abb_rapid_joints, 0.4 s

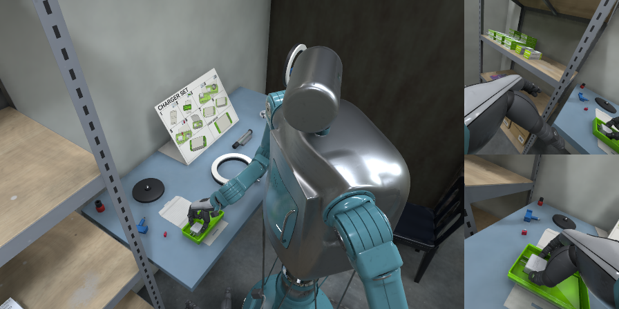R joints -1 22 -39 123 -23 -88 97, 364 -162 34, 25 25 -94, 66 -75 -2, 20, tips 15 22 124, 15 69 126, 6 45 63. L joints -15 40 -11 122 63 -29 40, 372 151 126, 9 -87 -49, -99 -12 1, 96, tips 15 12 123, 21 -106 124, 4 -106 125. Torso joints 406. Base. Camera 391 576 1037, -16 -73 -67, -97 23 -1
T_ROB_R: MoveAbsJ [-1.4,21.7,-39.3,123.4,-23.5,-88.4,97.3], vmax, fine, tool0;
T_ROB_R: g_MoveTo 19.7;
T_ROB_R: Set_thumb [15.0,22.4,124.3];
T_ROB_R: Set_index [15.4,69.2,125.8];
T_ROB_R: Set_middle [6.4,44.9,63.0];
T_ROB_L: MoveAbsJ [-15.0,40.2,-10.6,122.3,62.5,-29.1,39.6], vmax, fine, tool0;
T_ROB_L: g_MoveTo 96.0;
T_ROB_L: Set_thumb [15.2,12.0,123.1];
T_ROB_L: Set_index [21.2,-105.7,124.2];
T_ROB_L: Set_middle [4.1,-106.2,125.3];
Set_torso [406.1];
Set_base [0.0,0.0,0.0];

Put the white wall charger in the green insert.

T_ROB_R: MoveAbsJ [-1.4,21.6,-39.2,124.8,-23.5,-89.8,96.5], vmax, fine, tool0;
T_ROB_R: g_MoveTo 4.9;
T_ROB_R: Set_thumb [15.3,32.9,122.5];
T_ROB_R: Set_index [16.1,58.8,123.1];
T_ROB_R: Set_middle [6.4,45.0,63.0];
T_ROB_L: MoveAbsJ [-15.0,40.3,-10.6,122.4,62.5,-29.1,39.6], vmax, fine, tool0;
T_ROB_L: Set_thumb [15.1,11.9,123.1];
T_ROB_L: Set_index [21.2,-105.6,124.3];
T_ROB_L: Set_middle [4.1,-106.1,125.3];
